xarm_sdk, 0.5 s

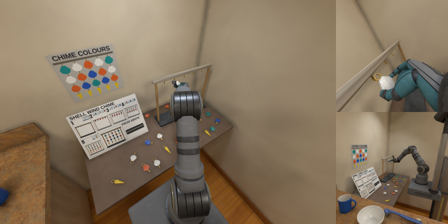R 593 -363 332, 94 -7 -32, -8 -100 -1, 24, tips 13 11 104, 13 60 105, 5 37 58. Base. Head -34 45. Camera 7 113 824, 59 -39 -71, -56 -83 0
arm.set_servo_cartesian([593.3, -363.4, 331.9, -178.8, -71.3, -5.8])
arm.set_gripper_position(256)
arm.move_thumb(13.0, 11.3, 104.1)
arm.move_index(13.2, 59.8, 105.1)
arm.move_middle(5.1, 36.7, 57.7)
base.move(0.0, 0.0, 0.0)
head.move(-33.8, 44.9)

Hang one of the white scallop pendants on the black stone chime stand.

arm.set_servo_cartesian([609.4, -364.6, 315.0, -177.2, -72.0, -7.8])
arm.set_gripper_position(102)
arm.move_thumb(13.3, 16.0, 103.7)
arm.move_index(13.6, 55.5, 104.4)
arm.move_middle(5.1, 36.7, 57.6)
